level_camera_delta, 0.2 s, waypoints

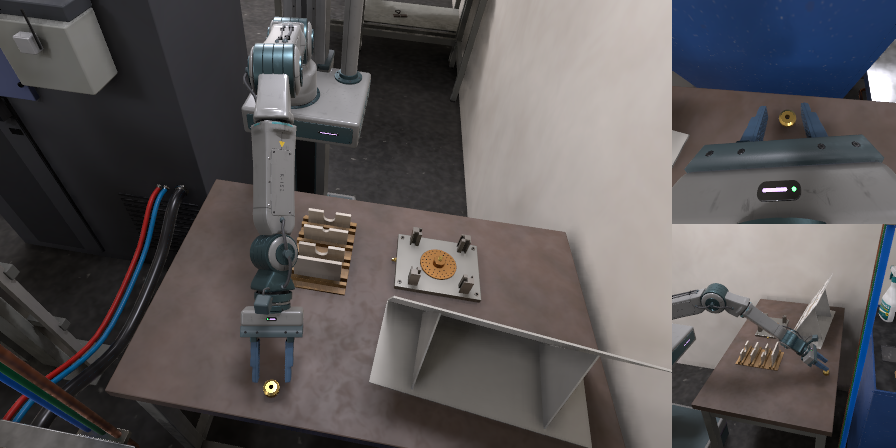R -81 744 270, 2 64 -77, -100 0 -2, 48. Base. Camera 1624, 4 76 65, 100 -5 0

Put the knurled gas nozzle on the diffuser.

R500505500500500500500 B500500500
